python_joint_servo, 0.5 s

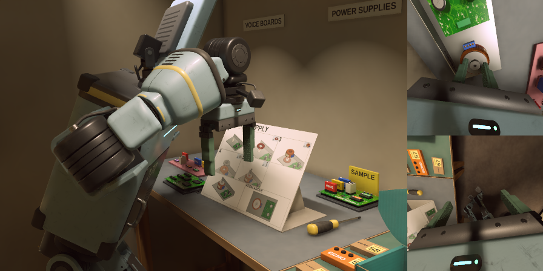R joints 146 72 -86 116 -65 115 -95, 368 -370 298, 0 0 -100, -57 -82 0, 110. L joints 127 97 -106 97 -92 86 98, 358 614 58, 0 -1 -100, -99 -14 0, 31. Torso joints 415. Base. Camera 444 -1173 518, -15 97 -20, 99 15 -5
right.servo_j([2.556, 1.264, -1.502, 2.028, -1.138, 2.009, -1.667])
right.gripper.move(0.110)
left.servo_j([2.225, 1.693, -1.844, 1.690, -1.597, 1.504, 1.716])
left.gripper.move(0.031)
torso.move(0.415)
base.move(0.000, 0.000, 0.000)

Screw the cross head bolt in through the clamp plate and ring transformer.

left.servo_j([2.222, 1.542, -1.767, 1.704, -1.558, 1.571, 1.966])
left.gripper.move(0.024)
